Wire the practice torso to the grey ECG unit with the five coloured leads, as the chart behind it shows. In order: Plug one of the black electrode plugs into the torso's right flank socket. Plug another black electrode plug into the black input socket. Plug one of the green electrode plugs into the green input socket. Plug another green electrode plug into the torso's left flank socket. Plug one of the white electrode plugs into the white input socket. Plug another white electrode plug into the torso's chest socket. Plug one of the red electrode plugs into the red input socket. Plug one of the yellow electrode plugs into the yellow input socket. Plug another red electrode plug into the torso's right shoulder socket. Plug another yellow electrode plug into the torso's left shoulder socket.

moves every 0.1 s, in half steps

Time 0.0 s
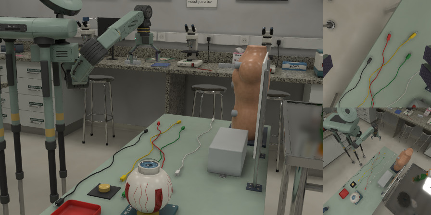C514 R479556685505600508597494524120e428538617

hold
R500494500
R500480500e500482500
R500466500e500464500
R500458500e500456498
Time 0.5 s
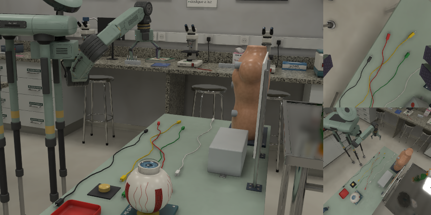C514 R479551685505600507597494524120e428534617

R500464500e500460498
R500474500e500472500
hold
hold
hold
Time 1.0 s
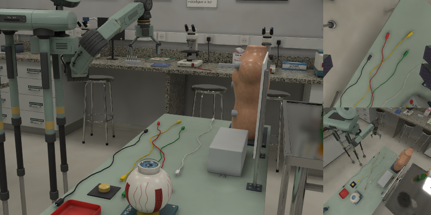C514 R479546685505600507597494524120e428529617

hold
hold
B501501493
B503503480
B506505464
B508508450
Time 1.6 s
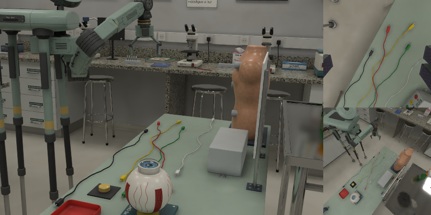C514 R480546679505600507598494518120e425528613

B509509440
B511510432
B512510427
B512510428
B510509434
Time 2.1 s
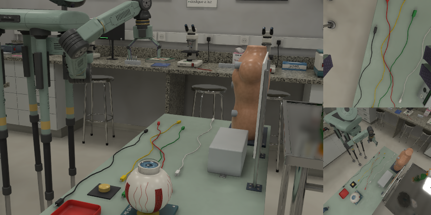C514 R480546646507600506599494492120e411529599

B508508444
B507507455
B505505468
B502502484
hold
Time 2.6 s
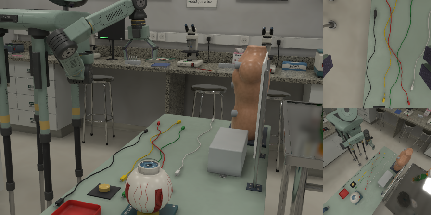C514 R476546632507600505598494480120e401529592

hold
hold
hold
hold
R500512500500500500460
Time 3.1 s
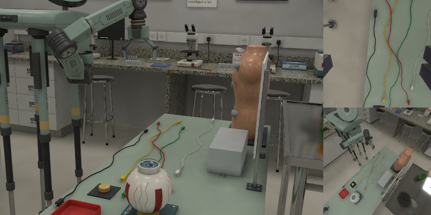C514 R476546632507600505598494480120e401528592

R500528498502500499460
R499548496507500498460
R498566493513500497460
R498584493522502493460e457566475
R498598493527502490460e438570478
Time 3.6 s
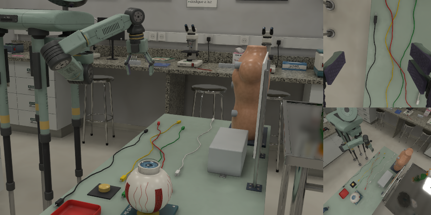C514 R476560631510599514598493479092e397539588

R496604493530502489460e438590478
R497604495530502489460e449606481
R500606500530502489460
R500606502530502489464
R500606508528502488500
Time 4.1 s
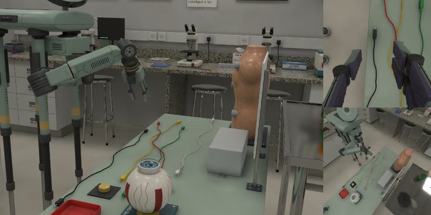C514 R476590631521589541596489474041e383567584

R503604513528504487500
R507602522528504487500
R508596527526504488500
R510580534519502490500
R511560536512502493500
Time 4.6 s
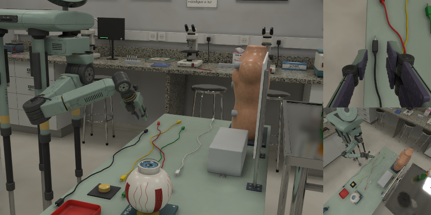C514 R478615637531575559594485469028e374597590

R509540531
R505524522
R503510511500500500500
hold
hold
hold
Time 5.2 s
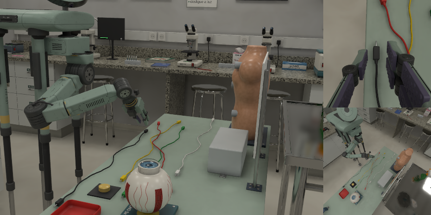C514 R479619641532574560594485469028e375602591

R501506502
R504516507
R507526512
R509532513
R509532513
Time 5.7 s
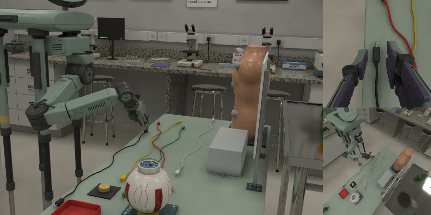C514 R481625644532574560594485469028e375604592

R507528512500500502500
R504520507
R503512505
R502506500
hold
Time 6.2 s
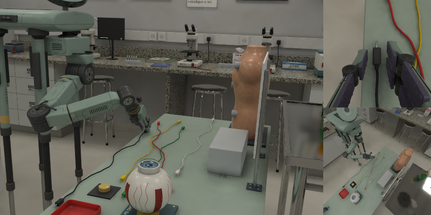C514 R482629645531574559594486469028e377606593

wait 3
R500502500
R500504500
R500504500
R500504500
hold
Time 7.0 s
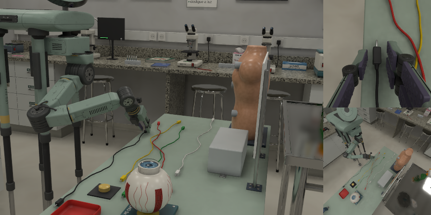C514 R482630645531574559594486469028e376606593

R500504500
hold
R500504500
hold
R500504500
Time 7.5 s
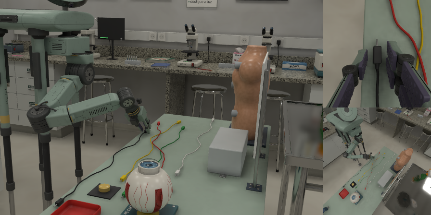C514 R482630645531574559594486469028e376606593

R500500500
hold
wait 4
R500500502500500500472
hold
hold
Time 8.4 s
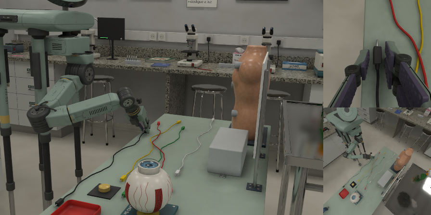C514 R482630645531574559594486469019e376606593

R500500500
hold
hold
hold
hold
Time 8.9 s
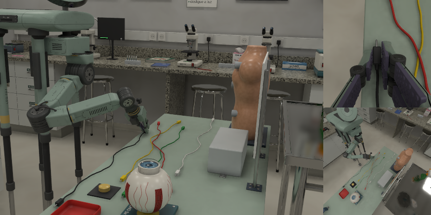C514 R482630645531574559594486469012e376606593

hold
hold
R502488500
R504472501
R511450507500502500500
R520438511500508500500
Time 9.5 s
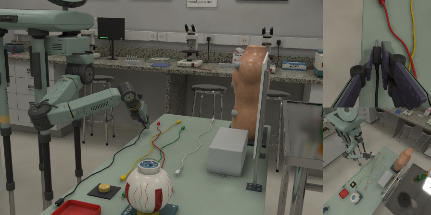C514 R483623646532575559594486468012e378603591

R536432520502520500500
R551432527501532502500
R558442533503538503500
R561454534504538501500
R565464535504538501500
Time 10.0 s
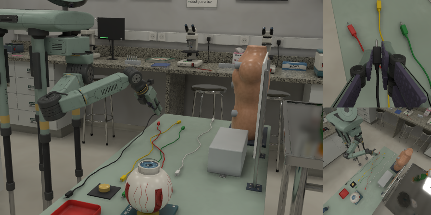C514 R497608653545575549581489442012e391591585

R567470536502540500500
R569476536502540500500
R571480537504540501500
R571484537504540501500
R575486540504542501500e602464514
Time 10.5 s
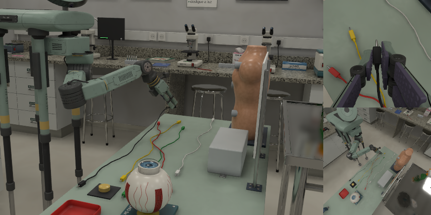C514 R514603662557575534559492419012e412578583

R575488538502540500500e606466523
R573490537502540500500e608472532
R574490533502540500500e606472539
R577492532504540499500e602474547
R579492528504540499500
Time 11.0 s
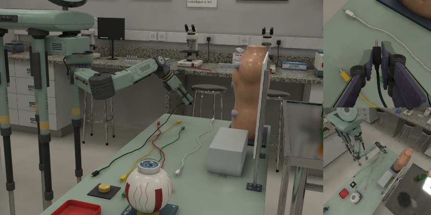C514 R535599672565575512523496403012e440570592

R578496526502540499500
R581498523502542500500
R582498519502542500500
R583500515502540499500
R582502509502538499500
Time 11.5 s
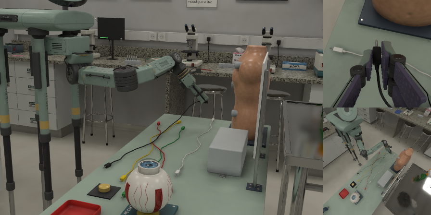C514 R556598678566575491488499401012e463565608

R588506502502536499500
R596508498502532499500
R586510493500520498500
R569510487
R547510487
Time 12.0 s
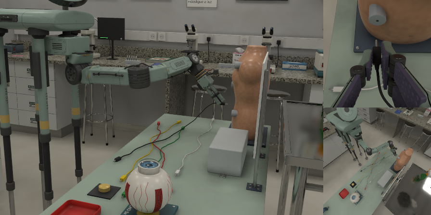C514 R576600677563575480469500405012e476564624

R528508488500500500500
R512504493
hold
hold
hold
R507502498500502502500
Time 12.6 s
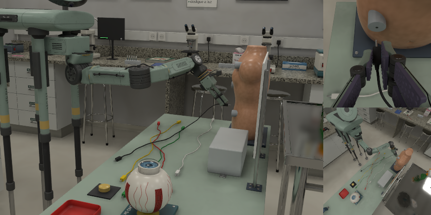C514 R580600676563575480469500405012e476565625

R514502495501504504500
R516502496
R516500496501502502500
R516500494
R516500496500502502500
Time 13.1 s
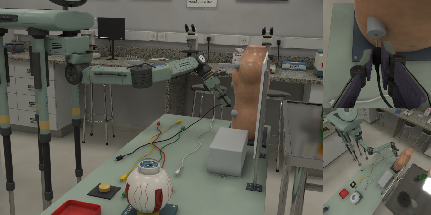C514 R584601674561577479467500406012e478565629

R511500497
R509500498
R507500496
R507500498
R507500498
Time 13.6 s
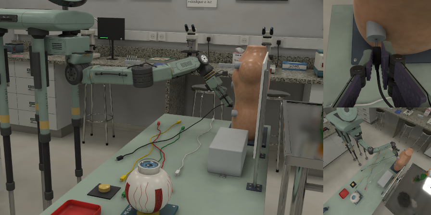C514 R586601674560577478466500406012e479565630

R509500496500500498500
R509500496
hold
hold
R503502497
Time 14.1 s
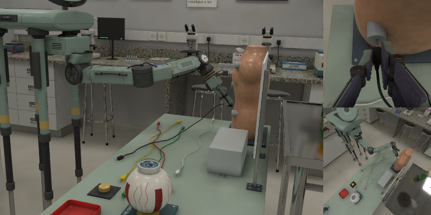C514 R586600674560577479466500406012e479565631

R496502499
R491502502
R486502505
R484500504
R487500503
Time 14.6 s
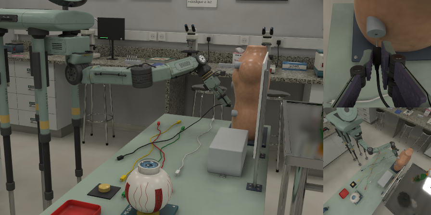C514 R583601675561576478466500406012e478565629

R491500502
hold
hold
hold
R504498499
R511498499500498500500
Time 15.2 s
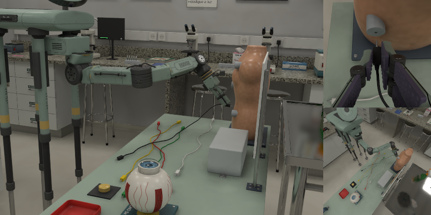C514 R583601675561577478466500406012e478565628

R513498497500496500500
R511500497
R509500496
R509500498
R506500500
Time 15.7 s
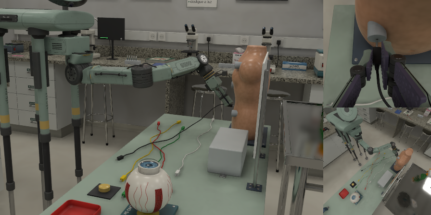C514 R586601674561577480468500405012e479565630

R505500497
R507500498
R509500496
hold
R509500496500500498500
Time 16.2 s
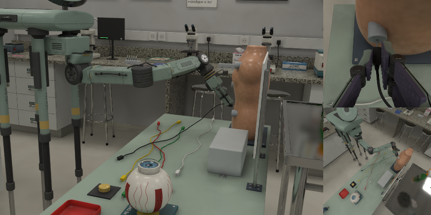C514 R586600674560577480468500405012e479565630

R507502496
hold
hold
R502502499
R496502499
R491502502
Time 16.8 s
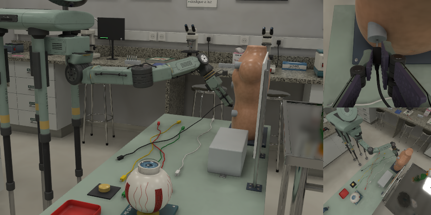C514 R585600674561577480468500405012e479565630

R487502503
R484500504
R484500504
hold
hold
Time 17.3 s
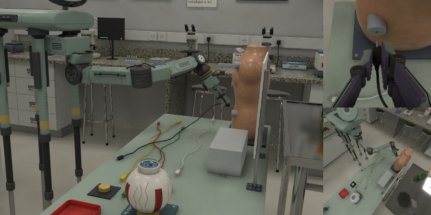C514 R582601675561577480468500405012e478565628

R500500500
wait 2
R504500499497498495500
R507500498496498491500
R509502498497498489500
R509500498
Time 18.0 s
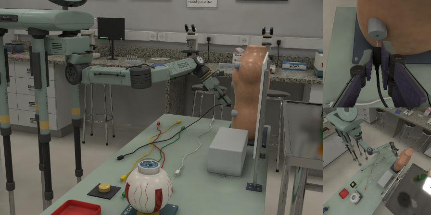C514 R584601675565573479469500405012e477565627

R509500496499500496500
R509500498
R507502498
R507500498
R507500498
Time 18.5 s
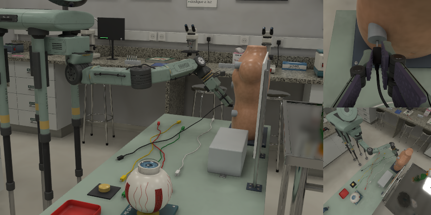C514 R586601674566572479469500405012e478566627

R507500498
hold
hold
hold
R507502498
R511502497
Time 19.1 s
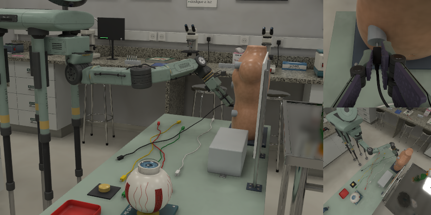C514 R586600674566572479469500405012e478566628

R514504495
R514504495
R514504493
R517504492
R517506492
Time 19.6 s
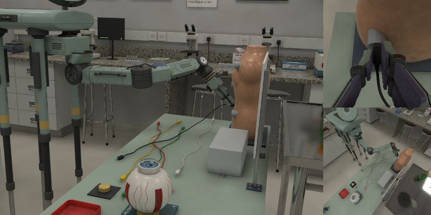C514 R588600673565573479469500405012e478566629

R517506492
hold
hold
R505504497
R500502500
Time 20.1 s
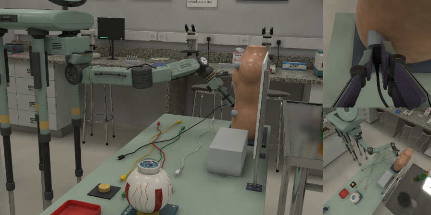C514 R589601673566572479469500405012e479566629

R498502501
hold
R498500501
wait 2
R498500501500500500514
hold
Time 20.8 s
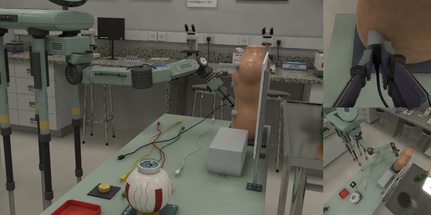C514 R589601673566572479469500405013e478566629

R500500500
hold
hold
hold
hold
hold
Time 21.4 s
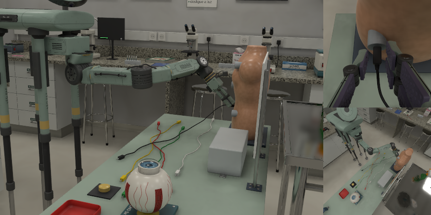C514 R588601673566572479469500405026e478566629

R489496503500500500503
R473490508500500500503
R454480509500500500503
R436476507
R415472501500506502500
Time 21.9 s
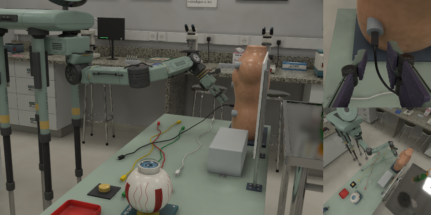C514 R577597675567571478469500405029e475564624

R401474493500514502500
R395478482498524501500
R397484468498534501500
R403490459497540503500e484478483
R411496453497540503500e479452486
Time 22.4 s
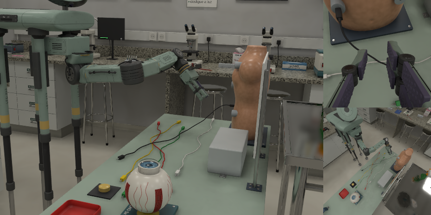C514 R551592668559571462446499416029e469559616

R417502446495540503500e470426486
R418502440495542503500e466416489
R420506434497542503500e466436487
R423510431497542503500e470464482
R428512428497540505500e469468484
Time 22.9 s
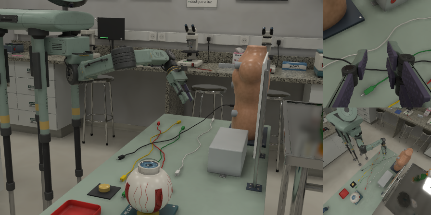C514 R531594652541570442420496440029e460544611

R432512427497540505500e467464485
R434514425497542503500e468478481
R435516424497542503500e469490478
R437518422497540503500e463476482
R438518418497540503500e461474482
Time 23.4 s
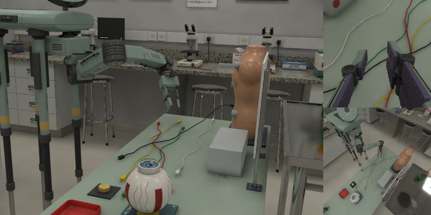C514 R514598632516569430405493471029e451537606

R440518421499540504500e464490478
R442520421499540506500
R440522419499542506500
R440520419499540504500
R440522419499540504500e458496479
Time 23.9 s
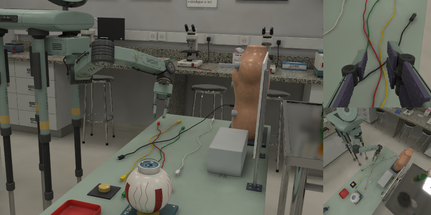C514 R498603612488569429401489507029e440537599

R442522421499538504500e460482488
R444522422499540504500e462490486
R442524419499540504500
R444528420499538504500
R446528420499536504500
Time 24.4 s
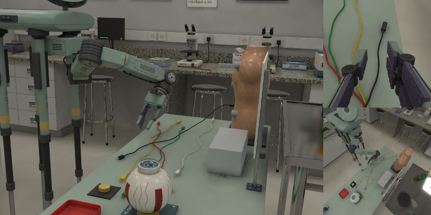C514 R483610591461567437410486541029e430537595

R443532415500534502500
R445536416500528502500
R451534426500518502500
R461530441500508500500
R475524459500502500500
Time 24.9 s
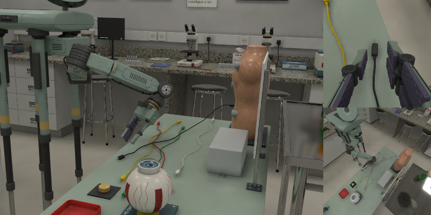C514 R470618572450567446419485556029e420541590

R486518474
R495508488
hold
hold
hold
R497508497
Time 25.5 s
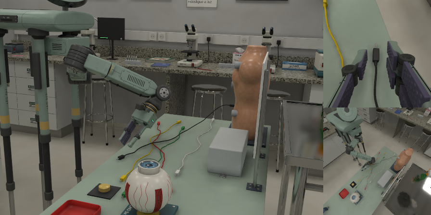C514 R469620570450567445419485556029e418542589

R493518494
R490532491500502500500
R488538491
R488538491
R490530491499500498500
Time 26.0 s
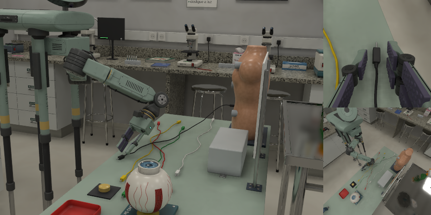C514 R466627568449567446419485557029e418546587

R493520494
R497510497
R498506500
hold
hold
R500502500500500500471
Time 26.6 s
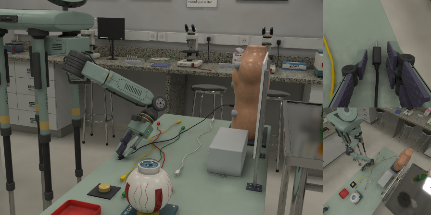C514 R465630567450567445419486557029e417548587

hold
hold
hold
hold
hold
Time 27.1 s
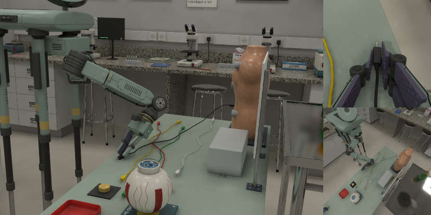C514 R465630567449567445419486557013e417548587

R500502498
hold
hold
hold
R502490499
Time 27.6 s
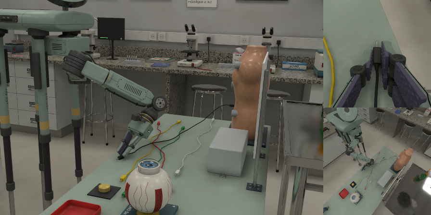C514 R465630567450567445419486557012e417548587

R502474499
R508454500500494500500
R514442502500484500500
R520442503500474500500
R526450503499468498500
